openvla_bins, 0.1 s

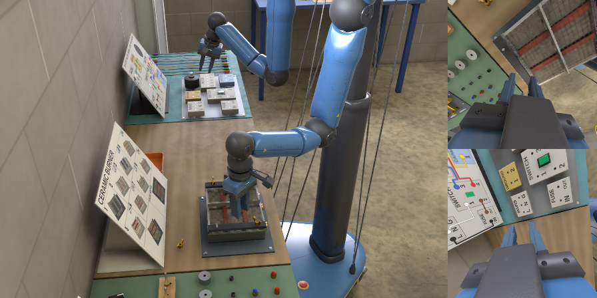R -79 -347 1937, -23 71 67, 97 24 7, 29. L 47 175 1307, 2 83 55, 65 -44 63, 30. Base. Camera 1841, -2 -83 -56

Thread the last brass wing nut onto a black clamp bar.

128 128 128 128 128 128 79 115 128 128 127 105 112 82 128 128 128
